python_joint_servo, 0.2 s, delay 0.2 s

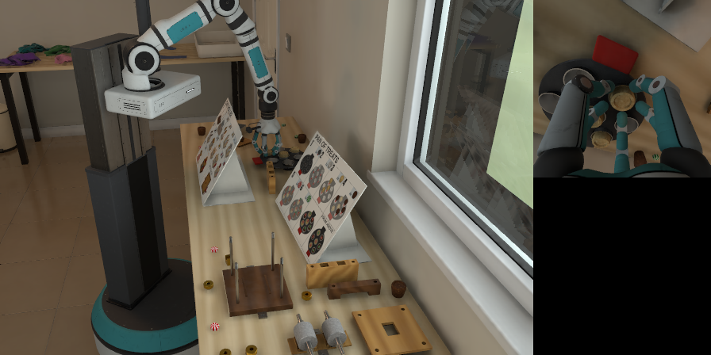R joints -47 54 106 0 20 -52, 388 358 895, 0 0 -100, -16 99 0, 46, tips 0 -31 147, 30 -10 147, 18 25 147, -18 25 146, -30 -10 147. Torso joints 872. Base. Camera 1236 -1414 1773, -39 80 -46, 90 43 0
arm.servo_j([-0.827, 0.945, 1.849, 0.004, 0.346, -0.904])
arm.gripper.move(0.046)
arm.move_thumb(0.000, -0.031, 0.147)
arm.move_index(0.030, -0.010, 0.147)
arm.move_middle(0.018, 0.025, 0.147)
arm.move_ring(-0.018, 0.025, 0.146)
arm.move_little(-0.030, -0.010, 0.147)
torso.move(0.872)
base.move(0.000, 0.000, 0.000)

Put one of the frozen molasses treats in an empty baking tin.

arm.servo_j([-0.906, 0.835, 1.877, 0.003, 0.428, -0.816])
arm.gripper.move(0.053)
arm.move_thumb(0.000, -0.034, 0.147)
arm.move_index(0.033, -0.011, 0.147)
arm.move_middle(0.020, 0.028, 0.147)
arm.move_ring(-0.020, 0.028, 0.146)
arm.move_little(-0.033, -0.011, 0.147)
